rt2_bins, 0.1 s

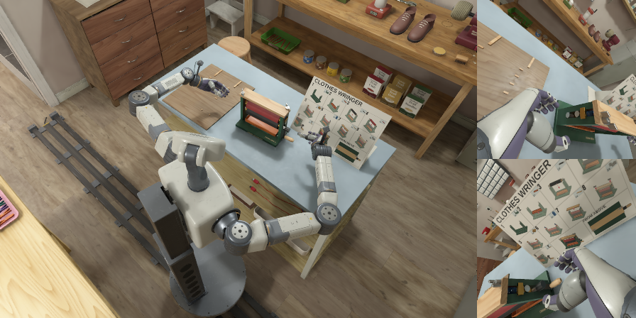R 680 85 1006, -9 94 -34, 88 -9 -47, 60, tips 15 9 125, 21 84 126, 4 85 125, -13 84 122, -27 87 110. L 505 549 1010, 32 -88 -34, -76 -46 47, 60, tips 15 -9 124, 21 -84 125, 4 -84 125, -13 -85 122, -28 -87 110. Base. Camera -195 -617 2293, 33 48 -81, 82 -57 0

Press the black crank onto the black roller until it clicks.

0 128 128 128 128 128 128 95 128 128 128 128 128 128 128 128 128 128 128 128 128 128 128 128 128 128 128 128 128 95 128 128 128 128 128 128 128 128 128 128 128 128 128 128 128 128 128 128
